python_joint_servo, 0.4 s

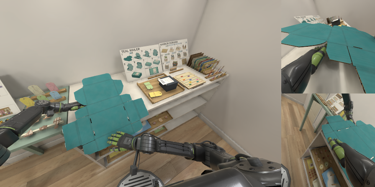R joints 19 28 -66 123 15 -59 20, 298 40 787, 8 12 -99, 56 82 15, 30, tips 56 104 75, 27 143 97, 5 153 102, -17 145 98, -40 123 85. L joints 64 43 -79 43 140 -66 -71, 564 281 839, -14 -38 -91, -59 77 -23, 28, tips 56 -104 75, 26 -141 100, 4 -153 102, -17 -145 97, -40 -123 86. Torso joints 428. Base. Camera 103 -16 1402, 71 -16 -69, -22 -98 0
right.servo_j([0.332, 0.494, -1.153, 2.148, 0.266, -1.036, 0.345])
right.gripper.move(0.030)
right.move_thumb(0.056, 0.104, 0.075)
right.move_index(0.027, 0.143, 0.097)
right.move_middle(0.005, 0.153, 0.102)
right.move_ring(-0.017, 0.145, 0.098)
right.move_little(-0.040, 0.123, 0.085)
left.servo_j([1.122, 0.745, -1.376, 0.742, 2.440, -1.153, -1.238])
left.gripper.move(0.028)
left.move_thumb(0.056, -0.104, 0.075)
left.move_index(0.026, -0.141, 0.100)
left.move_middle(0.004, -0.153, 0.102)
left.move_ring(-0.017, -0.145, 0.097)
left.move_little(-0.040, -0.123, 0.086)
torso.move(0.428)
base.move(0.000, 0.000, 0.000)

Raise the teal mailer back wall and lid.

right.servo_j([0.377, 0.489, -1.149, 2.222, 0.297, -1.131, 0.375])
right.gripper.move(0.029)
right.move_middle(0.004, 0.154, 0.102)
right.move_ring(-0.019, 0.145, 0.098)
right.move_little(-0.040, 0.123, 0.084)
left.servo_j([1.129, 0.618, -1.354, 0.551, 2.451, -1.257, -1.300])
left.gripper.move(0.029)
left.move_thumb(0.056, -0.103, 0.075)
left.move_index(0.027, -0.144, 0.096)
left.move_middle(0.004, -0.154, 0.102)
torso.move(0.430)
